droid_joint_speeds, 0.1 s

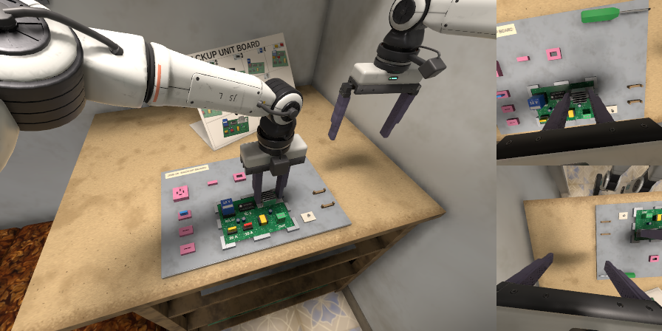R joints 114 38 -121 68 114 -83 23, 569 -319 160, 0 0 -100, 0 100 0, 128. L joints 107 -10 -122 68 -59 66 79, 467 -78 54, -1 0 -100, 21 -98 0, 46. Torso joints 375. Base. Head -4 46. Camera 150 -6 495, 69 -5 -72, -7 -100 0

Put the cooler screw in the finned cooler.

[0.06, 0.07, -0.04, 0.30, -0.02, 0.09, 0.55, 0.31, 0.10, 0.03, 0.06, 0.03, 0.05, 0.08, 0.00, 0.64, 0.001, 0.000, 0.000, 0.00, 0.00, 0.00]
